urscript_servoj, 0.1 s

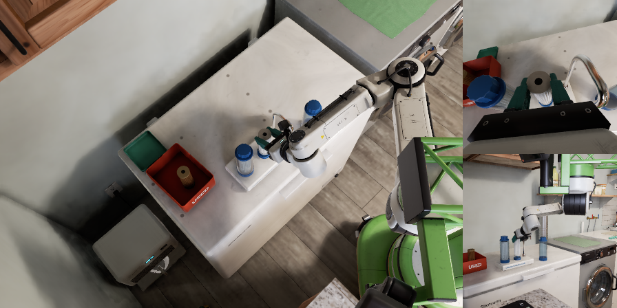R joints 100 87 -102 138 -157 84 93, 678 -302 1020, 56 -60 -57, -73 -69 0, 41. Torso joints 465. Base. Camera 681 264 2204, 8 -39 -92, -100 -5 -7
servoj([1.7385, 1.5260, -1.7789, 2.4148, -2.7332, 1.4607, 1.6185])
rq_move(145)
set_torso([0.465])
set_base([0.000, 0.000, 0.0000])

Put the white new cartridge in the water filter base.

servoj([1.7344, 1.5057, -1.8146, 2.4012, -2.7683, 1.4526, 1.6253])
rq_move(171)
set_base([0.000, 0.000, -0.0001])
